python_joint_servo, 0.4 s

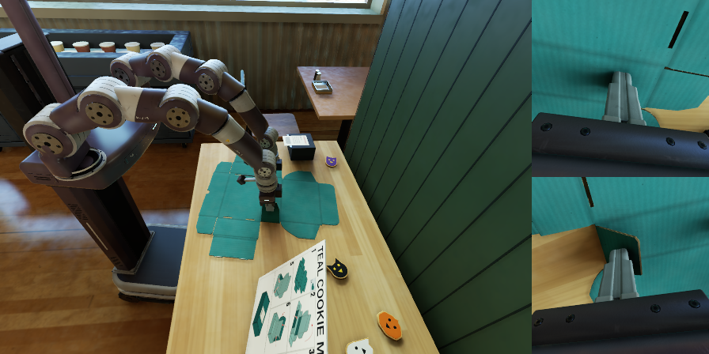R joints -9 63 20 56 6 34 4, 587 -88 839, 11 8 -99, -1 100 8, 0. L joints -12 73 12 57 -2 32 13, 583 83 796, 11 0 -99, 0 100 0, 0. Torso joints 760. Base. Camera 598 -668 1545, -4 72 -69, 100 9 3
right.servo_j([-0.164, 1.097, 0.345, 0.981, 0.107, 0.597, 0.078])
right.gripper.move(0.000)
left.servo_j([-0.207, 1.268, 0.215, 0.990, -0.037, 0.555, 0.234])
left.gripper.move(0.000)
torso.move(0.760)
base.move(0.000, 0.000, 0.000)

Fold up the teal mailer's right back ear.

right.servo_j([-0.188, 1.205, 0.332, 0.903, 0.163, 0.576, 0.052])
left.servo_j([-0.207, 1.281, 0.217, 0.984, -0.036, 0.548, 0.235])
